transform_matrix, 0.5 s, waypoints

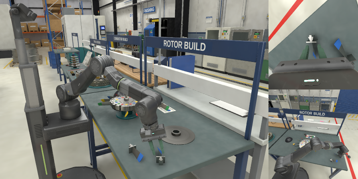R 364 -695 52, 21 -12 -97, -84 48 -25, 30. Base. Camera -49 -1368 593, 39 87 -29, 91 -42 -3
matrix: -0.492 -0.844 0.213 0.364 -0.871 0.476 -0.124 -0.695 0.003 -0.247 -0.969 0.052; gripper: 0.030
base: 0.000 0.000 0.000

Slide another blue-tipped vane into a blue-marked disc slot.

matrix: -0.492 -0.844 0.213 0.372 -0.871 0.476 -0.124 -0.698 0.003 -0.247 -0.969 0.020
